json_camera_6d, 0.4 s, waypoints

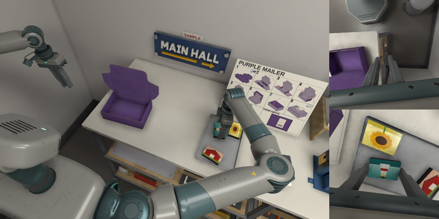R 289 103 1055, -1 61 79, -19 78 -60, 88. L -481 -124 1001, 16 64 75, -94 -13 31, 24. Base. Camera 924, 1 -61 -79
{"right": {"position": [0.289, 0.103, 1.055], "rotation": [0.982, 0.157, -0.108, -0.190, 0.779, -0.598], "gripper": 0.088}, "left": {"position": [-0.481, -0.124, 1.001], "rotation": [-0.302, 0.754, -0.583, -0.940, -0.134, 0.314], "gripper": 0.024}, "base": [0.000, 0.000, 0.000]}

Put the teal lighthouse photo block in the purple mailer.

{"right": {"position": [0.288, 0.089, 1.039], "rotation": [0.982, 0.158, -0.108, -0.191, 0.779, -0.597], "gripper": 0.078}, "left": {"position": [-0.481, -0.124, 1.001], "rotation": [-0.302, 0.754, -0.583, -0.940, -0.134, 0.314], "gripper": 0.024}, "base": [0.000, 0.000, 0.000]}
